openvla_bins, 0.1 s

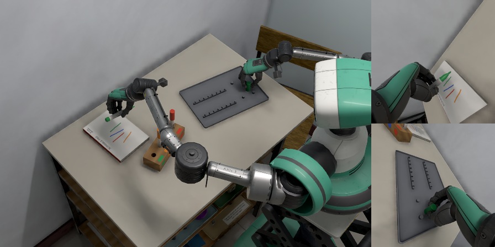R 258 -159 1925, -5 60 80, -99 -15 6, 9, tips 16 35 123, 24 60 125, 5 57 124, -10 40 63, -21 40 57. L -233 -40 1716, -23 76 61, 64 59 -49, 9, tips 15 -36 123, 19 -60 125, 3 -60 125, -12 -59 120, -28 -55 110. Base. Camera 1486, 3 -59 -80

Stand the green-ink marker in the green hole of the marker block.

128 121 119 127 124 130 0 128 128 128 128 128 128 128 128 128 128 128 128 128 128 128 139 122 133 136 139 125 0 128 128 128 128 128 128 128 128 128 128 128 128 128 128 128 128 128 128
